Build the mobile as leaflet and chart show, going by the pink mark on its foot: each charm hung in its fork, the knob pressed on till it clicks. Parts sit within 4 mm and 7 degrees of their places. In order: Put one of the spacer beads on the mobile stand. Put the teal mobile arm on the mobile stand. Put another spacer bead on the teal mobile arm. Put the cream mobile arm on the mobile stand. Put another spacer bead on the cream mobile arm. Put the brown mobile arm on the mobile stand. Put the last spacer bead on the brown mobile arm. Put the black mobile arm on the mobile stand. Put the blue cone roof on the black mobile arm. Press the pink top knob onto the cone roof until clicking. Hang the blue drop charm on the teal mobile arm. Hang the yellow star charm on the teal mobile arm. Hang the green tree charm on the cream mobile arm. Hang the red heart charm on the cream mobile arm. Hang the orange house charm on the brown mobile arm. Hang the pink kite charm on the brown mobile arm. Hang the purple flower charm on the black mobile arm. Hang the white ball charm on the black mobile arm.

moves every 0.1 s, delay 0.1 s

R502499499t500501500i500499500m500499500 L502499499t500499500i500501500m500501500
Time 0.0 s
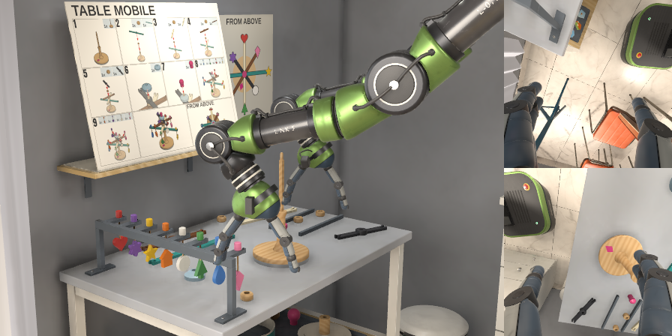C513 R539613663500600500406500534126t500425646i512574647m488574647e600527642 L502613559500600500594500466126t500575645i512426647m488426647e562527538

R498498497501497504500t500509500i500491500m500491500 L495495499500502504500t500491500i500509500m500509500
R491496493502493509500t500512500i500488500m500488500 L485488499501505511500t500488500i500512500m500512500
R487491488505488516500t500511500i500489500m500489500 L476477497501509519500t500489500i500511500m500511500
R487483484507484521500t500510499i500490499m500490499 L472464494500512525500t500489500i500511500m500511500
R492474483510481525500t500511500i500489500m500489500 L474452489498514530500t500489500i500511500m500511500
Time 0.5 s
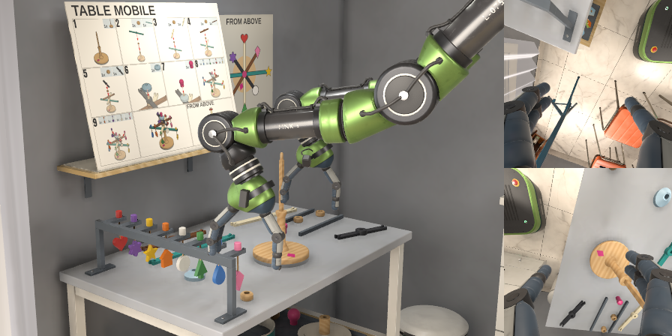C513 R535612661488599503404487524106t500437646i512561647m488561647e604532639 L496609559485599501590514460107t500563646i512439647m488439647e567531537

R501463486512478526500t500511500i500489500m500489500 L482443485496515532500t500489500i500511500m500511500
R512455491516477524500t500512500i500488500m500488500 L493438480494515533500t500489500i500511500m500511500
R524446500520477521500t500511500i500489500m500489500 L505435475491516532500t500489500i500511500m500511500
R532442510523478517500t500511500i500489500m500489500 L516435471488516529500t500489500i500511500m500511500
R538442519525481512500t500511500i500488500m500488500 L525436470485517526500t500489500i500511500m500511500
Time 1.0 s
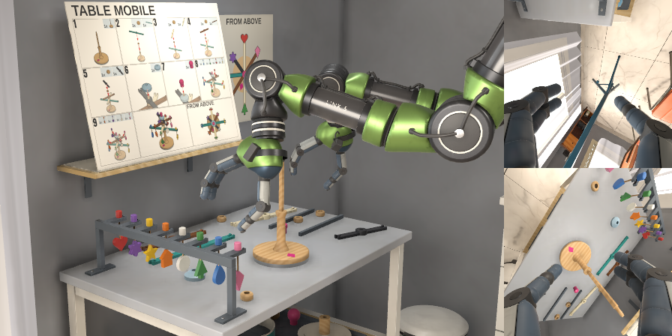C513 R538593657451586513413453485073t500454646i512544647m488544647e630548627 L489583551442581504563547438074t500546646i512455647m488455647e587545530

R540444526526484507500t500512500i500488500m500488500 L530437472483518522500t500489500i500512500m500512500
R540445531526486502500t500512500i500488500m500488500 L532437476481520518500t500488500i500512500m500512500
R538445532526487498500t500506499i500496499m500496499 L532436480479521514500t500495499i500504499m500504499
R533445531525488496500t500502500i500498500m500498500 L531436483479521511500i500502500m500502500
R527447527523488494500t500505499i500496499m500496499 L529441486480519508500t500495499i500503499m500503499
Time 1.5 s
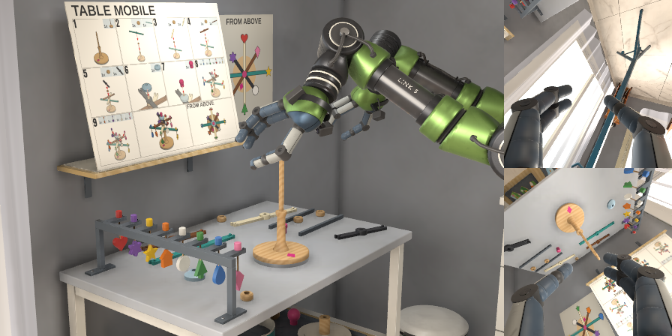C513 R555568669440574530425461447044t500469645i512530646m488530646e650553623 L502554540422562506526541413046t500532646i512469647m488469647e609553522

R518454522519490494500t500514496i500489498m500489498 L524453488483516505500t500485497i500511498m500511498
R511466514513492495500t500502500i500499500m500499500 L517467492487511503500t500497500i500504500m500504500
R504481507507496497500i500501501m500501501 L509482495t500493498i500507499m500507499
Rm500503501 L504493498497502501500t500505502i500497501m500497501
hold
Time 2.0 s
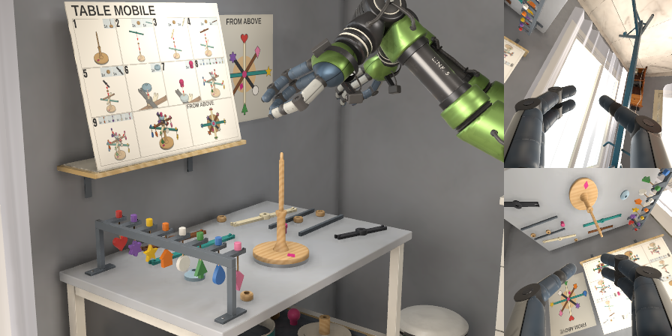C513 R561552677441571538431479431037t500473645i512527646m488527646e652554622 L510537536420559509507523403031t500524644i512476646m488476646e615554520

hold
hold
Lt500501500
hold
R502499499 L502499500
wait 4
R501503500e500503500 L501503499e499503501
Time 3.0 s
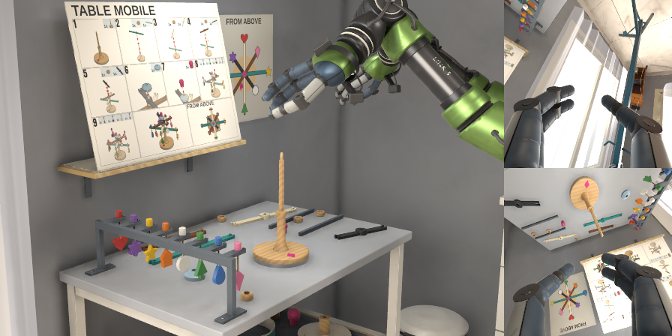C513 R561552677441571538430479431039t500472645i512528647m488527646e652554622 L510537536419559509506523403039t500528646i512472646m488472646e616554520

R501507500e500508500 L501507499e499508501
R501513500e500514500 L501513500e499514501
R501518499e500520500 L501518500e498519501
R501523499e500523500 L501523500e499523500
R501528499e502525499 L501528499e502525499
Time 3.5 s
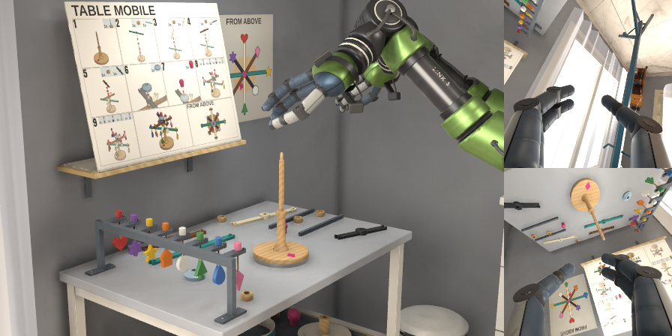C513 R561557677441571538431479431039t500472645i512528647m488527646e652558622 L510542536419559509506523403039t500528646i512472646m488472646e616558520

R501529500e503525499 L501529499e503525499
R502527500e502525499 L502527499e501525499
R502526500e501525500 L502526500e500525500
R501525500e500525500 L502525500e499525500
R501524500e499525500 L501524500e499525501
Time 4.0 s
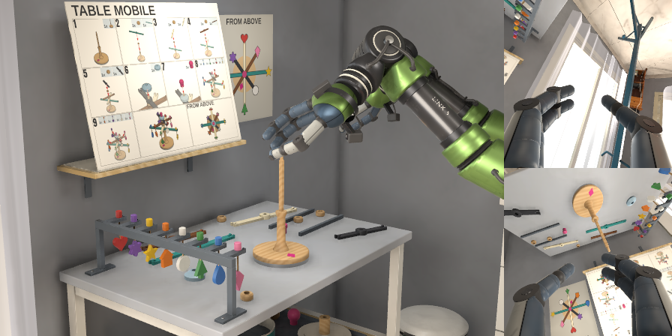C513 R561570677441571538431479431039t500472645i512528647m488527646e653569622 L510555536419559509506523403039t500528646i512472646m488472646e617569519

R501524499e500525500 L501524500e498525501
R501525499e500525500 L501525499e499525500
R501524499e500525500 L501524499e499525500
R501523500e499525500 L501523499e498525501
R501524500e499525500 L501524500e498525501
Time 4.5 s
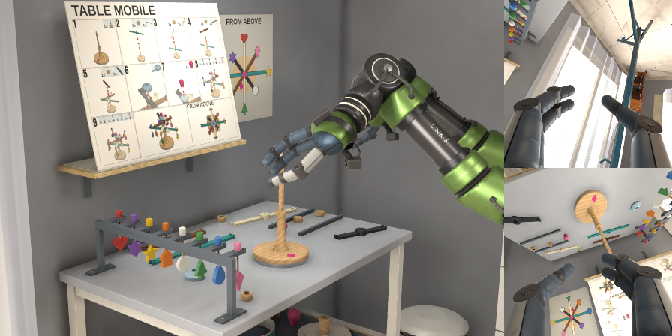C513 R561581677441571538430479431039t500472645i512528647m488527646e653580622 L510566536419559509506523403039t500528646i512472646m488472646e617580519

R501526500e500525500 L501526500e499525500
R501525500e500525500 L501525500e499525500
R501525499e500525500 L501525500e499525500
R501523499e499525500 L501523499e498525501
R501523499e499525500 L501523499e498525501
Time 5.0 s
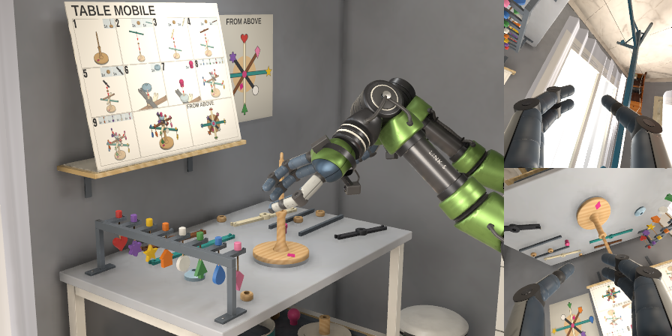C513 R561593677441571538430479431039t500472645i512528647m488527646e653594622 L510579536419559509506523403039t500528646i512472646m488472646e617594519

R501523500e499525500 L501523499e498525501
R501525500e500525500 L501525500e500525500
R501524500e500525500 L501525500e499525500
R501524500e500525500 L501524500e499525500
R501524500e500525500 L501524500e499525501
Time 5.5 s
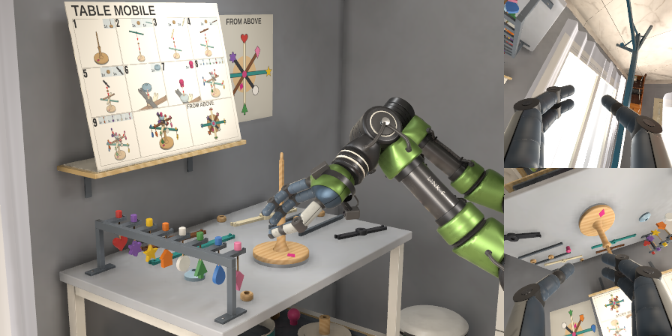C513 R561604677441571538431479431039t500472645i512528647m488527646e653605622 L510590536419559509506523403039t500528646i512472646m488472646e617605519

R501525499e500525500 L501524500e499525500
R501524499e500525500 L501524499e499525500
R501521499e498525500 L501522499e498525501
R501517500e496524501 L501517499e495524502
R500512500e496518501 L501512500e495517502
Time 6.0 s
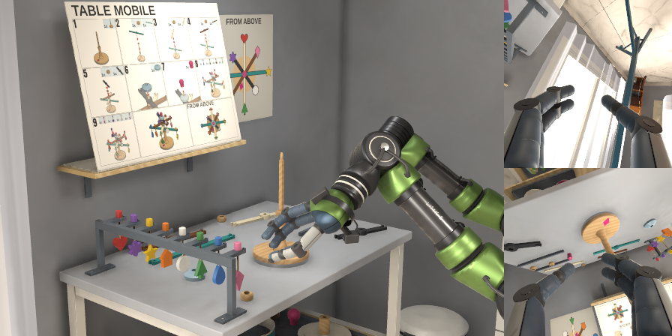C513 R561615677441571538430479431039t500472645i512528647m488527646e653616622 L510600536419559509506523403039t500528646i512472646m488472646e616616520

hold
hold
hold
hold
hold
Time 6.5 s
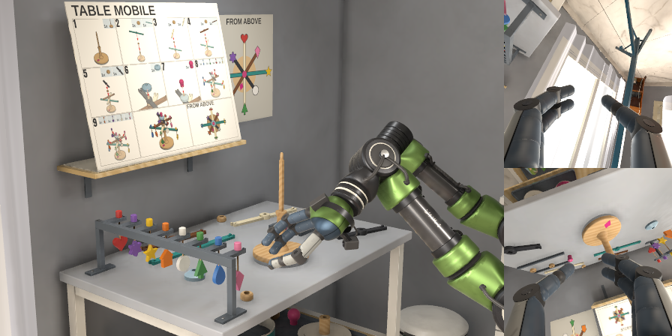C513 R561616677441571538430479431039t500472645i512528647m488527646e652618622 L510601536419559509506523403039t500528646i512472646m488472646e615618520

hold
B504498497
B513493491
B524487483
B533481476
B542475469
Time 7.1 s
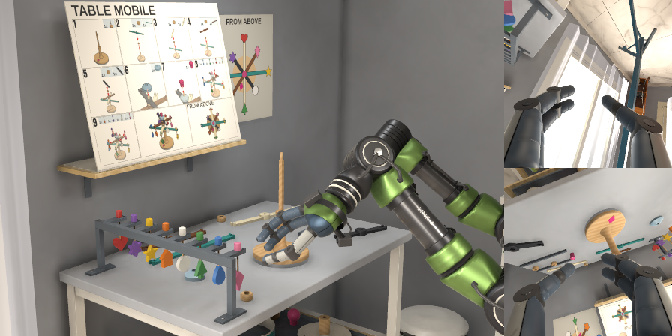C513 R561615683442570540429479433039t500472645i512528647m488527646e650618627 L507601543420558511504524403039t500528646i512472646m488472646e610618525

B549471464
B553468461
B556466459
B557466458
B555467459
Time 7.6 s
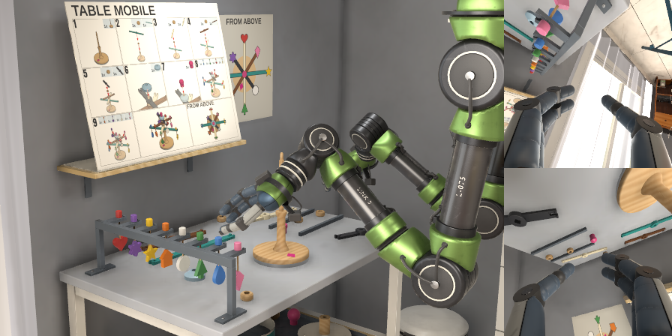C513 R559616720448571547420479443039t500472645i512528647m488527646e640618652 L486601589422559521491523403039t500528646i512472646m488472646e588618557

B552469462
B547472465
B539477470
B530482477
R502498497501500500500 B521488485
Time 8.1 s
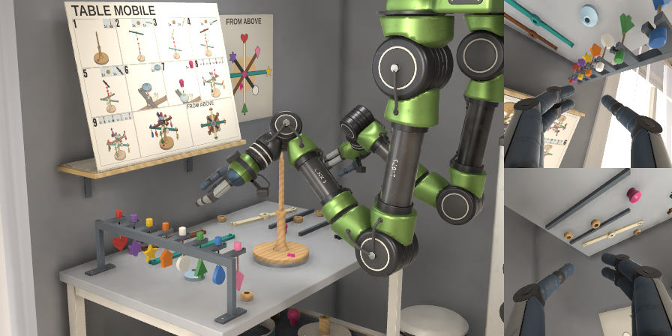C513 R563617760455571554413479455039t500472645i512528647m488527646e634618681 L473601641426559532477523405039t500528646i512472646m488472646e568618595

B511494493
hold
hold
hold
hold
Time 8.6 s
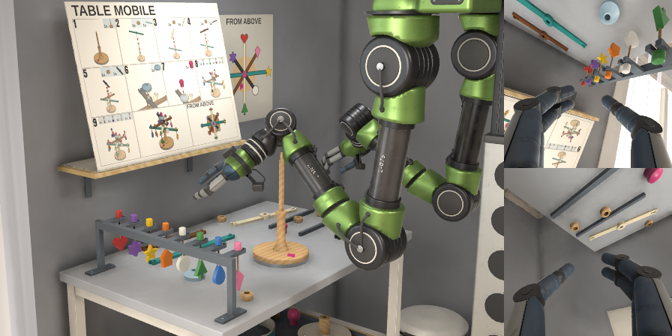C513 R564616765456571556412480457039t500472645i512528647m488527646e634618684 L472601647426559534475523406039t500528646i512472646m488472646e566618598

hold
hold
R501499499
hold
hold
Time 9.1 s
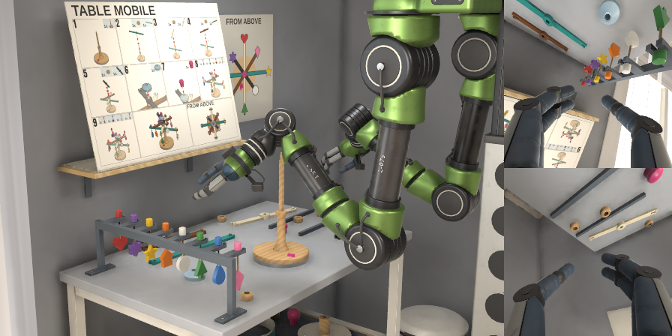C513 R564616765456571556412480457039t500472645i512528647m488527646e634618684 L471601647426559534475523406039t500528646i512472646m488472646e566618598

hold
hold
hold
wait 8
R492510500500497500500 L499506507500507500500t500502500i500498500m500498500
R482521500500494500500 L496513516499515499500
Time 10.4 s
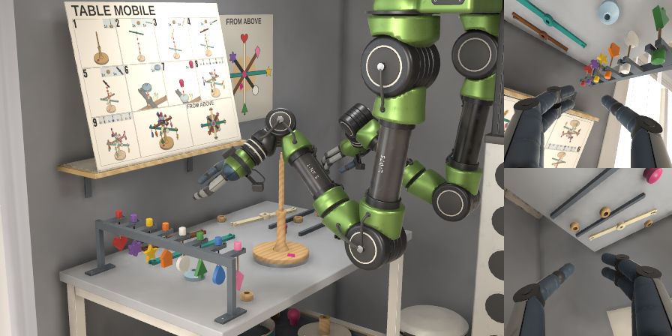C513 R564616765456571556412480457039t500472645i512528647m488527646e634618684 L471601647426559534475523406039t500528646i512472646m488472646e566618598

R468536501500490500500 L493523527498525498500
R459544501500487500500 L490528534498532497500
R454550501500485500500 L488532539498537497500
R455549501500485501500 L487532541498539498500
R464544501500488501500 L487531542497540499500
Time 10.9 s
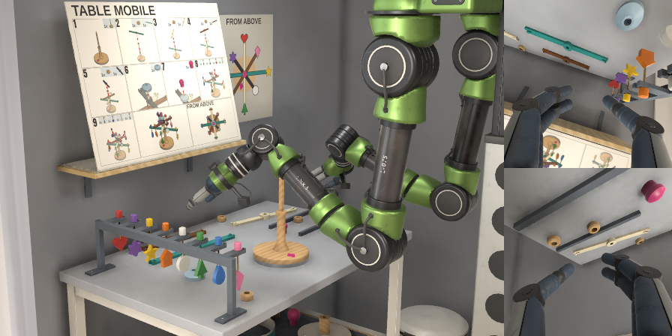C513 R548634765448571547421480442039t500472645i512528647m488527646e632618684 L468613662450563559439522424043t500530646i512471646m488471646e566618597

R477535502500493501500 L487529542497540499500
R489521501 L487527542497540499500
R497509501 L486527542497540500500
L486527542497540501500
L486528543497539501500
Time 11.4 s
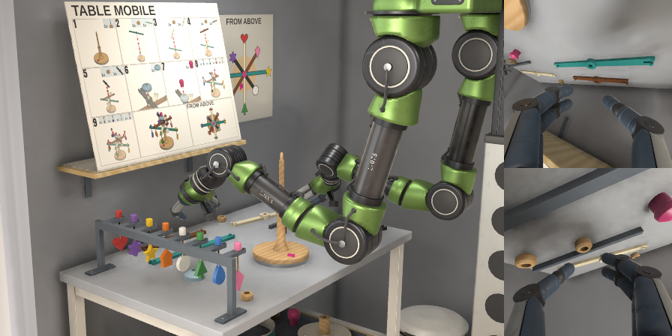C513 R540646766443571542426479436039t500472645i512528647m488527646e630618686 L462628683498568574405521478043t500530646i512471646m488471646e551615605

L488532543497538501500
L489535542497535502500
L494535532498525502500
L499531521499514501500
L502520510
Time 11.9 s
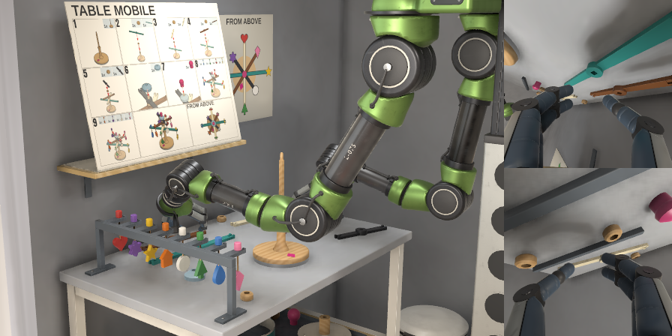C513 R539646766443571542426479436039t500472645i512528647m488527646e630618685 L459643699529570565404519522043t500530646i512471646m488471646e534607615

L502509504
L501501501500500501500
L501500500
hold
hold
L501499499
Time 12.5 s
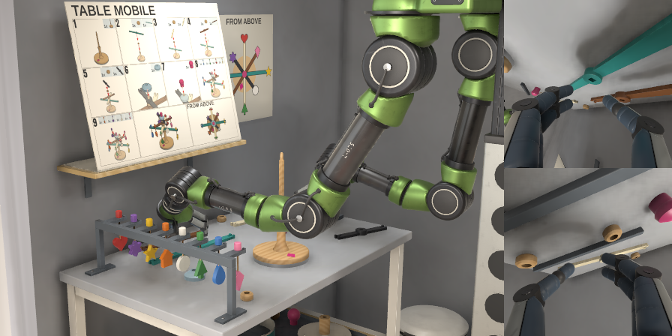C513 R540646766443571542426479436039t500472645i512528647m488527646e630618685 L459646701530571564405519523043t500530646i512471646m488471646e534606616

R496499494
R488499484
R482498475
R480499471500499500500
R484499476
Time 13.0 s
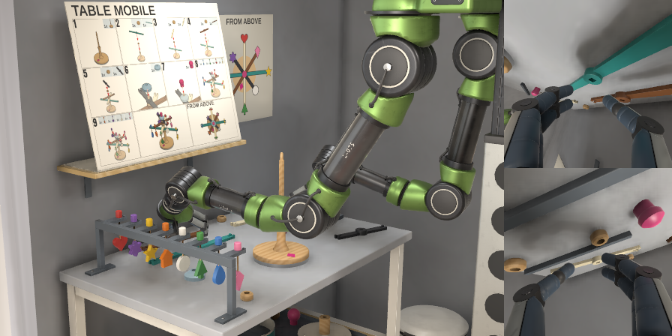C513 R535646760443571542426480436039t500472645i512528647m488527646e629618685 L459646700530571564405519523043t500530646i512471646m488471646e534606616

R491499486
R497499495500500500500
hold
hold
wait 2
R499509501
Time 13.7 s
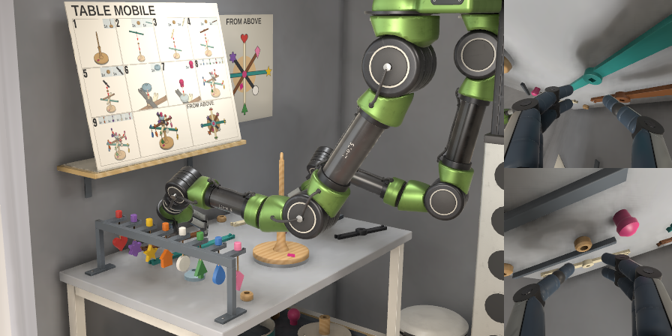C513 R532646756443571542426480435039t500472645i512528647m488527646e628617685 L459646700530571564405519523043t500530646i512471646m488471646e534606616

R498518503
R497523504
R497521504
R498513502
hold
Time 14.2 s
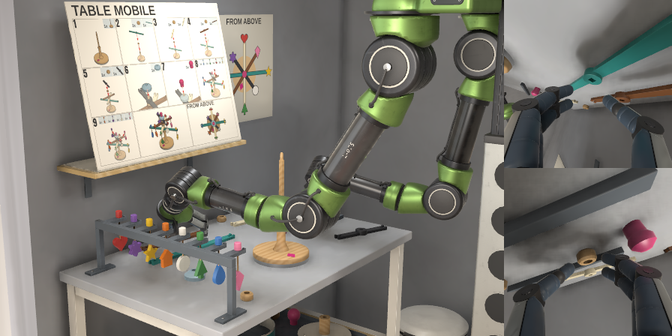C513 R530653757443571542426480435039t500472645i512528647m488527646e627617685 L459646700530571564405519523043t500530646i512471646m488471646e534606616

hold
hold
Rt500504502i500496501
Rt500507500i500491498
Rt500507500i500491498
Rt500509499i500491497
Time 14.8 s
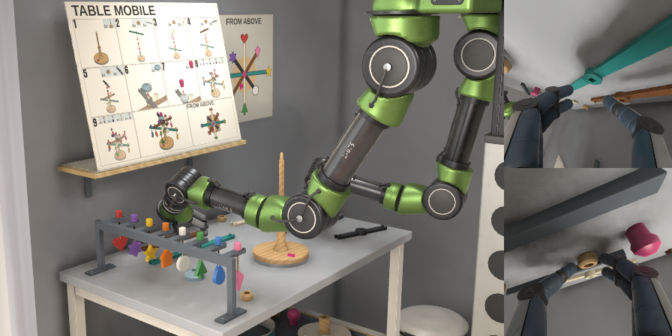C513 R530654757443571542426480435032t500476646i512523646m488527646e627617685 L459646700530571564405519523043t500530646i512471646m488471646e534606616

Rt500509499i500492498
Rt500509499i500492498
Rt500509498
Ri500491497
Rt500507498i500490497
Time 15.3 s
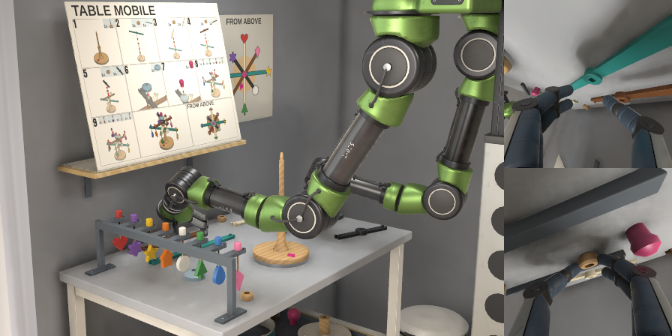C513 R530654757443571542426480435026t500481646i512521646m488527646e627617685 L459646700530571564405519523043t500530646i512471646m488471646e534606616

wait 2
R501489500
R501477499500499500500
R500461494500494500500
R500450486499489500500
R500443476498480499500
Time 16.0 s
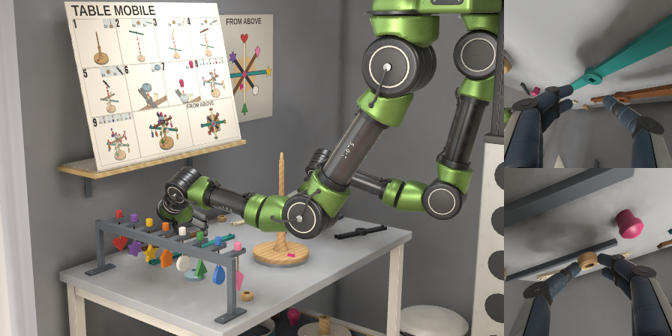C513 R530645756442571540429480432026t500481646i512521646m488527646e627617685 L459646700530571564405519523043t500530646i512471646m488471646e534606616

R499441467498473499500
R498443461499468499500
R496444458499466500500
R493445456499465500500
R492446455499464500500
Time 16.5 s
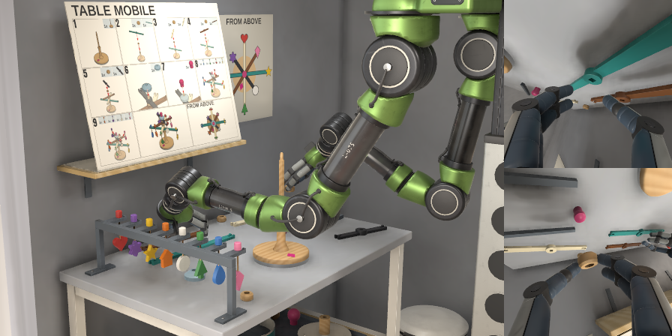C513 R528617738431572507468479408026t500481646i512521646m488527646e627617685 L459646700530571564405519523043t500530646i512471646m488471646e534606616

R491447453500465501500
R490448453500466501500
R490449451500466502500
R490450450500467502500
R490452448499467502500
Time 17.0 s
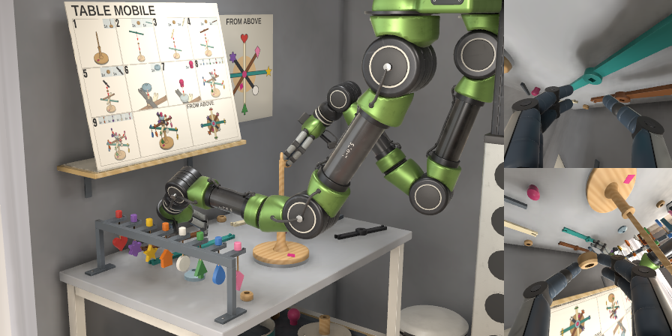C513 R524595716436572472519480404026t500481646i512521646m488527646e616614690 L459646700530571564405519523043t500530646i512471646m488471646e534606616

R490454447499468501500
R491459445499469501500
R492466446500471501500
R494483456499477501500
R496498469499484500500
